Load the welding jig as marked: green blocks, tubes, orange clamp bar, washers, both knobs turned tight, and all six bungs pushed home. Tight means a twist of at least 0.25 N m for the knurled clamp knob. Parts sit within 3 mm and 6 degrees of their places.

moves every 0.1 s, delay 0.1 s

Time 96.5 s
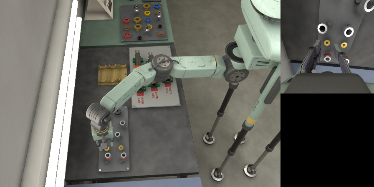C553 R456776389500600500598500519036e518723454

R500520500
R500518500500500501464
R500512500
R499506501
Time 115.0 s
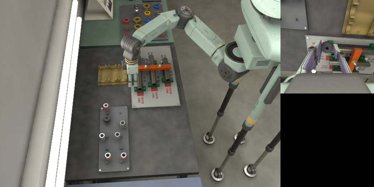C553 R488764476499600499489501599034e555716540

R525489546501503500500
R525491545500503499500
R524494543500503499500
R519498534
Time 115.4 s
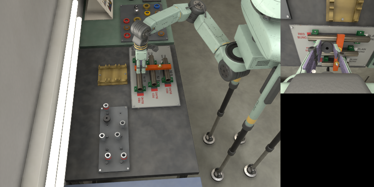C553 R497760492499600500493500600034e568716547

R513501523
R506502512
hold
R500500500500501500500
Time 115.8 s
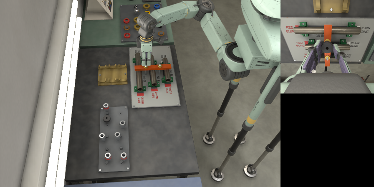C553 R503760503500600500494500600034e577718552

hold
hold
R500506499
R500511499
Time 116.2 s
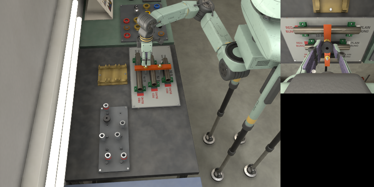C553 R503760503499600500495500600034e577718552

R501513499
R501511500
R500507500
hold
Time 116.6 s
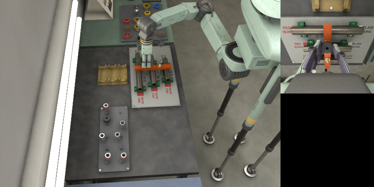C553 R503765503499600500495500600034e577720552

hold
R500501499500512500500
R500501499500525500500
R500501499500539500500e504486498
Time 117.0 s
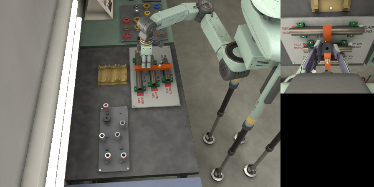C553 R503765503499600500505500600034e578719552

R500501499499549500500
R500501499499553500500
R500501499499555500500
R500501499499554500500
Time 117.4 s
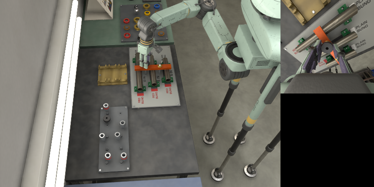C553 R503765503499600500567500574034e580712551

R500501499499555500500
R500501499499554500500e502490497
R500501499499555500500e501497499
R500501499499553500500
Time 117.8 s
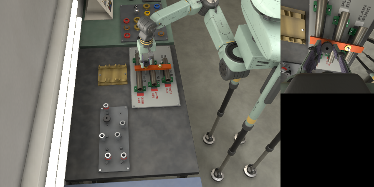C553 R503765503499600500600501506034e581708550

R500501499499554500500e500502501
R500501499499555500500
R500501499499554500500e499504501
R500501499499554500500e499504501
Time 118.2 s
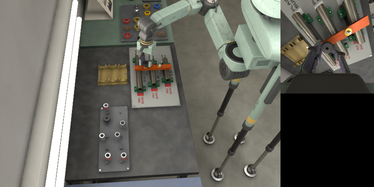C553 R503765503499600500576501435034e581707549

R500501500499554500500
R500501500499554500500e500502501
R500501500499554500500
R500501500499554500500e499505501
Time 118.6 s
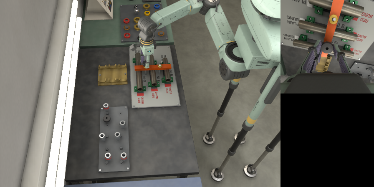C553 R503765503499600500519501402034e581707549

R500501500499554500500e499504501
R500501500499554500500
R500501500499554500500e499501500
R500501500499555500500e499502500
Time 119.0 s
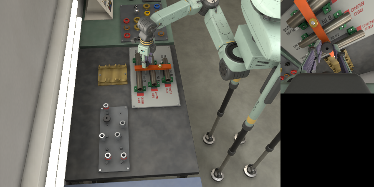C553 R503765503499600500438500422034e581707549

R500501500499554500500e499505501
R500501500499555500500e500502501
R500501500499555500500
R500501500499555500500e501501501
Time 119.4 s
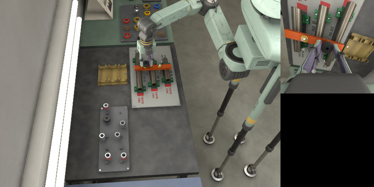C553 R503765503499600500401499487034e581707549

R501501500500552500500e500503501
R501501500500544500500
R501501500499534500500
R501501500500520500500
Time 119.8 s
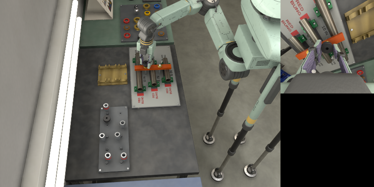C553 R503765503499600500415499552034e581705549

hold
R501501500500501499500
hold
hold
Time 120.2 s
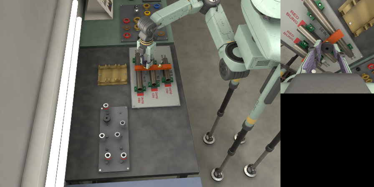C553 R503765503499600500422499562034e582705549

R501501500500487500510
R501501500500473500500
R500500500500458500500
R500499499501448499500e494519505
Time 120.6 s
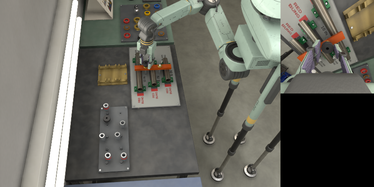C553 R503765503499600500405499532044e581708550

R500500500501444500500
R500500500500443500500
R500500500500443500500
R500500500501442500500
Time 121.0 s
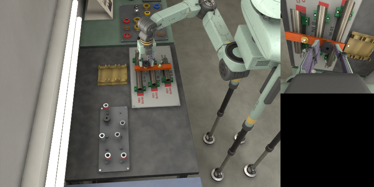C553 R503765503499600499411499454044e579716552

R499501500501442500500
R499500500501443500500e497507501
R500500500500442500500e500500500
R501500500500443500500
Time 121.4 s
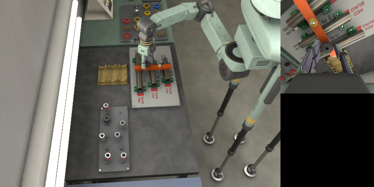C553 R503765503499600500473500404044e578719552

R500500500500442500500e500500500
R500500500501443500500e501497500
R500500500501443501500
R500500500500442500500e500501500
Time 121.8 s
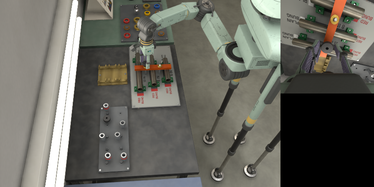C553 R503765503499600500552500415044e578720552

R500500500500443500500e500497499
R500500500501442500500
R500500500500442500500e502496500
R500501500500442500500
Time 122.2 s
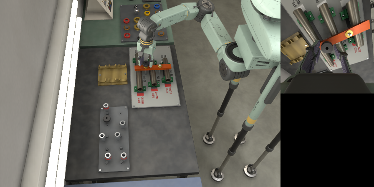C553 R503765503499600499598500480044e578719552

R500500501501443500500e500503501
R500500499501442500500e500498500
R500500500501443500500e500496499
R500500500500442500500
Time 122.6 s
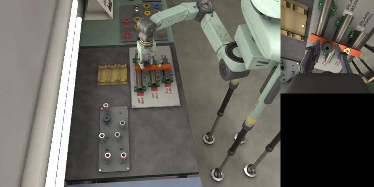C553 R503765503500600500582500557044e578719552

R500500500500442500500e501499500
R500500500500442500500e502496500
R500499500501442500500
R500500500500443500500
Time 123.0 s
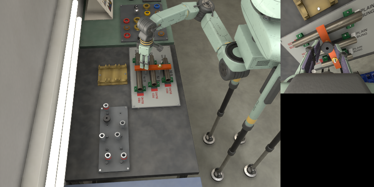C553 R503765503500600500514500599044e578720552

R499501500500452500500
R500500500500466500460
R500500500501492500460
R500500500500519500460
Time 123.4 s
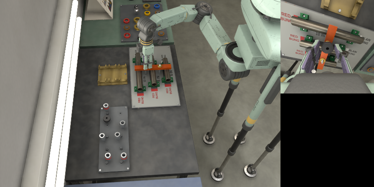C553 R503765503500600500469500595040e576723552

R500500500500540500460
R501500499500551500500
R501500499500557500500
R501500499499559500500
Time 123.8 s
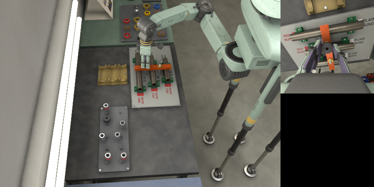C553 R503765503499600500533500594034e578719552

R501500499499559500500e506481497
R500500499499558500500
R500500499499559500500
R500500499499559500500
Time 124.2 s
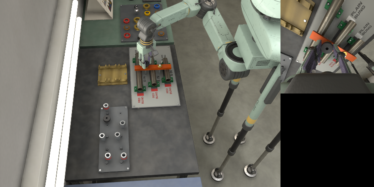C553 R503765503500600500592500539034e580711550

R500500499499558500500
R500500499499558501500e503496499
R500500499499558501500
R500500499499559500500e500505502
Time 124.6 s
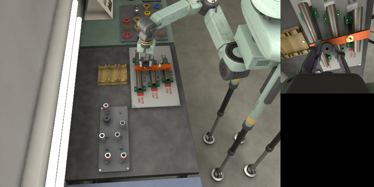C553 R503765503500600500595500469034e581707549

R500500499499559500500
R500500499499559500500e500503501
R500500500500560500500e501501501
R500500500499559500500e500500500
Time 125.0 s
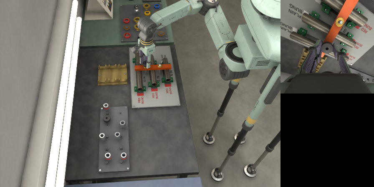C553 R503765503499600500532500405034e581708549

R500500500499559500500e500502501
R500500500499558500500
R500500500499559500500e499504501
R500500500499558500500e500501500
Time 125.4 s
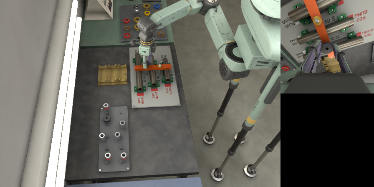C553 R503765503499600500451500413034e581707549

R500500500499558500500e500503501
R500500500499559500500e501501501
R500500500499559500500e500505502
R500500500499559501500e501503501
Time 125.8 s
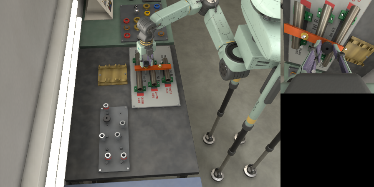C553 R503765503500600500403500477034e580708549

R501500500500558501500
R501500500500557500500
R501500500500549500500e504485495
R501500500500536500500
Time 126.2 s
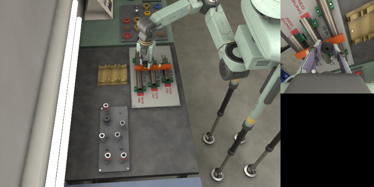C553 R503765503500600500414500551034e581703548

R501500500500520500500
R501500500500508500500
hold
hold
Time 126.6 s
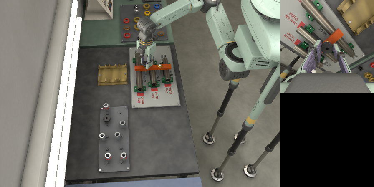C553 R503765503500600500425500566034e582702547

R501500500500487500510
R501500500500473500500
R501500500500457500500
R500500500500448500500
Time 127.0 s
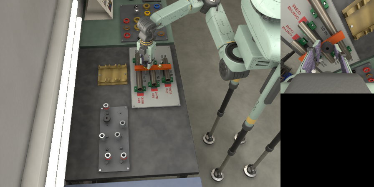C553 R503765503500600500407500537044e582705549

R499500499500443500500
R500500499500442500500
R500500500501441501500e496521506
R500500500501442501500
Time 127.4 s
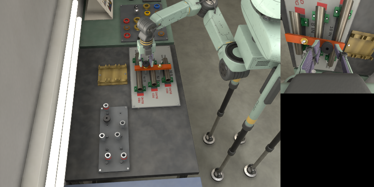C553 R503765503499600500409499458044e580713551

R500500500501442500500
R500501500500442500500
R500500500500443500500
R500500500501442500500e499501500
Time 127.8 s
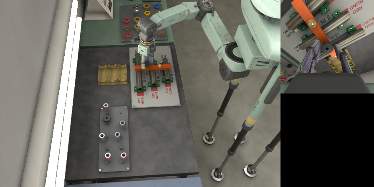C553 R503765503499600499459499409044e578718552

R500500500501441500500
R500500500501442500500e499501500
R500501500500442500500e502497500
R500500500500442500500
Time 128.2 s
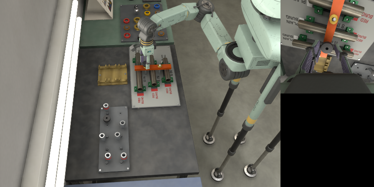C553 R503766503499600500548500412044e578719552

R500500500500441500500e499503500
R500500500500441500500e500497499
R500500500501441500500
R500499500501441500500e499504501
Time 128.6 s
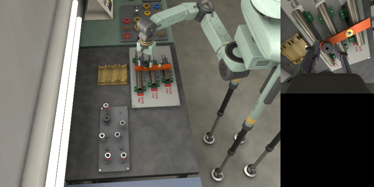C553 R503766503500600500594500467044e578719552

R500500500500443500500e501498500
R500500501500441500500
R500500500501442500500e499501500
R500501499500441500500e500497499
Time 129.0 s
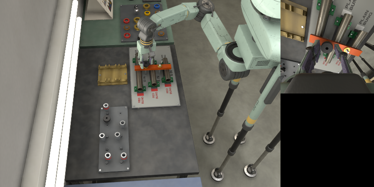C553 R503765503500600500583501556044e577720552

R500500500501443500500
R500499501500442500500e500503501
R500500500500442500500e501497500
R500501500500444500500
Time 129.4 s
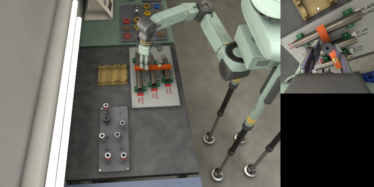C553 R503765503500600500517500599044e578719552

R500500500501452501500
R499500500500466500460
R500500500500492500460
R500500499500518500460
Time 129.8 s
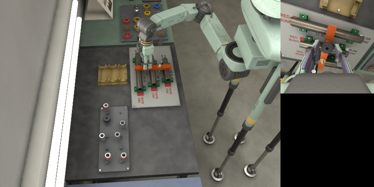C553 R503766503500600500470500595040e577722552

R500500500500540500460e504486498
R500500499499553500500
R501500499499558500500
R500500499499558500500
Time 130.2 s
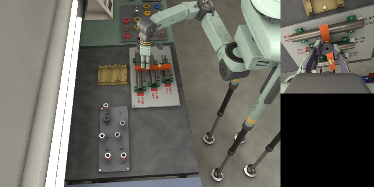C553 R503766503499600500536500593034e579716552

R500500499499558500500
R500500499499559500500
R500500499499558500500
R500500499499557500500e501493498
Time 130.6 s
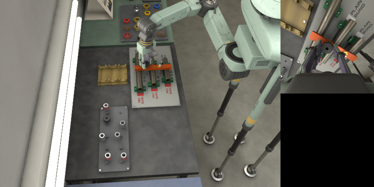C553 R503766503500600500593500538034e581709550

R500500499499559500500
R500500499499560500500e501501501
R500500499499559500500e500502501
R500500499499558500500e500501500
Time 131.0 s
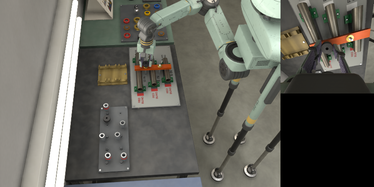C553 R503766503499600500591500458034e581708550

R500500499499559500500e500502501
R500500500499558500500
R500500500499558500500e501499500
R500500500499560500500e500501500
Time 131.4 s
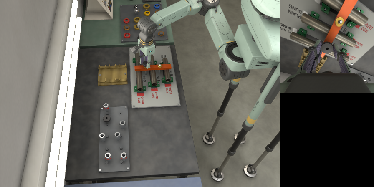C553 R503766503499600500530500404034e581707549

R500500500499558500500e498506501
R500500500499559500500e499504501
R500500500499559500500
R500500500499559500500e501501501
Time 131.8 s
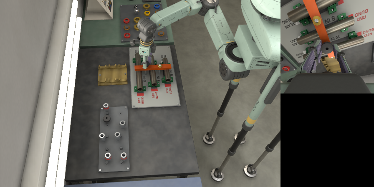C553 R503766503499600501449500414034e581707549

R500500500499558500500e501501501
R500500500499559501500e500508503
R500500500499559501500e502501501
R500500500499558501500e503497500
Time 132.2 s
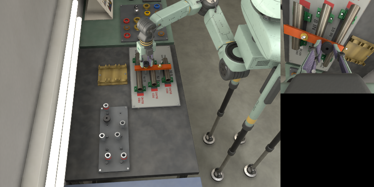C553 R503766503500600500403500477034e580708550

R501500500499559501500e502499500
R501500500499557500500
R501500500500549500500e503493498
R501500500500537500500
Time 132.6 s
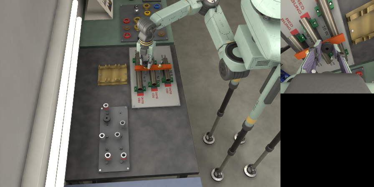C553 R503766503499600500415500553034e581706549

R501500500500520500500
hold
hold
hold
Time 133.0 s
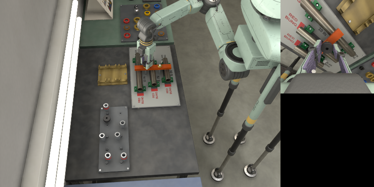C553 R503766503499600500426500567034e581704548

R501500499500488500510
R501500499500474500500
R500500500500460500500
R500500500500451500500
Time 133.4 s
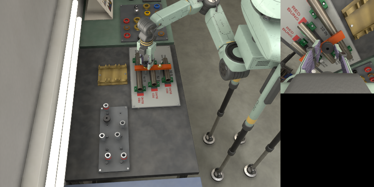C553 R503766503499600500409500541044e581707549

R500500500500446500500
R500500500501446501500
R500500500501446500500e495520505
R500500500501446500500
